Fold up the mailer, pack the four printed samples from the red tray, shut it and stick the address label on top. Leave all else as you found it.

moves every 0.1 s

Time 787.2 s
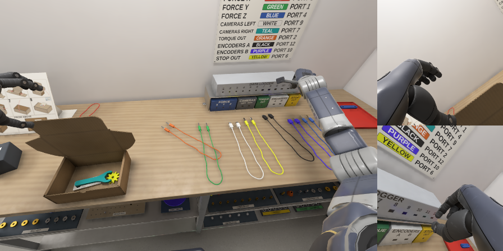C544 R631589420525580555534440572001t515535624i516558625m506544575r490541566l479539559e602578295 L402552326506576564493565424079t515501624i521406626m504406625r487406622l473406607e377565205 E495544

B503446500
B504442500
B504439500
B504436500
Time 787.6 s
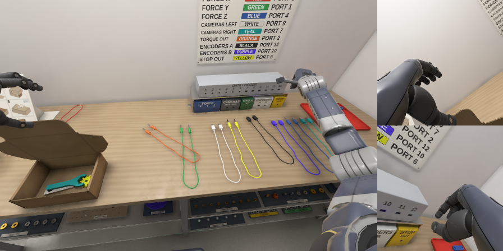C544 R630590420525580555534440572001t515535624i516558625m506544575r490541566l479539559e601578295 L402552326506576564493565424079t515501624i521406626m504406625r487406622l473406607e376566205 E495544

B504433499
B504432499
B504431500
B504431500
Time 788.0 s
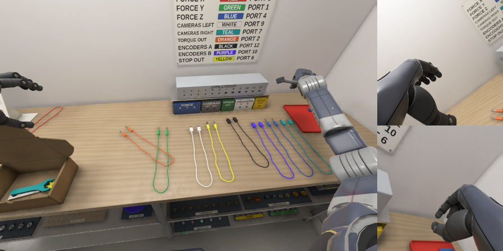C544 R630590420525580555534440572001t515535624i516558625m506544575r490541566l479539559e605578296 L402552326506576564493565424079t515501624i521406626m504406625r487406622l473406607e380566205 E495544

B504432500
B504434499
B503436499
B503439500
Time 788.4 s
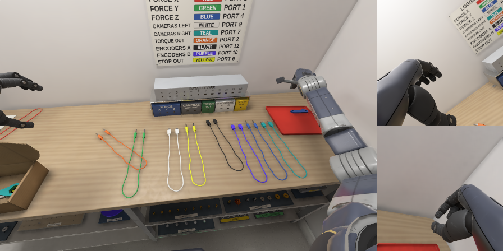C544 R630590420525580555534440572001t515535624i516558625m506544575r490541566l479539559e601578295 L402552326505576564493564424079t515501624i521406626m504406625r487406622l473406607e376565204 E495544

B504442500
B504446500
B503451500
B502456500
